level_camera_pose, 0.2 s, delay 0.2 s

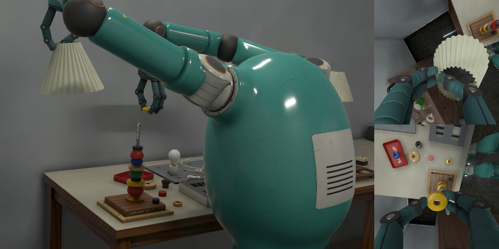R -100 288 1679, -1 100 0, 69 0 -73, 29, tips 0 -24 145, 12 21 146, -12 23 146. L -335 99 1445, -21 98 -3, 97 22 9, 0, tips 0 9 145, 12 -6 146, -12 -6 146. Base. Camera 601, 1 19 98, 100 -7 0
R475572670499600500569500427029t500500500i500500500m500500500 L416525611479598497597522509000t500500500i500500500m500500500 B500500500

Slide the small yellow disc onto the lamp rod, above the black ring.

R470573656499600500569500427015t500509497i500494499m500493498 L416525611479598497597521509000t500493497i500507497m500505498
